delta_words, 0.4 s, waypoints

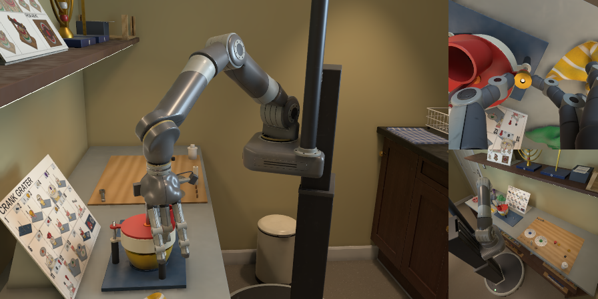R -151 521 993, 0 99 11, 41 10 -91, 24, tips 0 -26 176, 30 104 172, 0 21 177, -30 104 172. Base. Camera 672, 1 28 96, 100 -3 0

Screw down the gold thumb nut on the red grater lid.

R right 1 away 1 cw 48 tipleft 5 close 15t500508498i500492504m500490497r500492504 B500500500
